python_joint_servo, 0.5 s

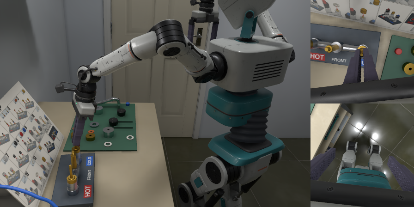R joints 133 6 -86 90 -47 97 -92, 302 40 362, 0 0 -100, 0 -100 0, 128. L joints 37 132 -78 100 109 -49 55, 134 718 112, 2 24 -97, 100 -9 0, 7. Torso joints 332. Base. Camera -692 910 685, 76 -48 -45, -51 -86 6
right.servo_j([2.313, 0.110, -1.495, 1.567, -0.826, 1.702, -1.603])
right.gripper.move(0.128)
left.servo_j([0.648, 2.312, -1.355, 1.745, 1.903, -0.860, 0.960])
left.gripper.move(0.007)
torso.move(0.332)
base.move(0.000, 0.000, 0.000)

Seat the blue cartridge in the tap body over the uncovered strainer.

left.servo_j([0.645, 2.312, -1.354, 1.747, 1.900, -0.859, 0.963])
left.gripper.move(0.018)
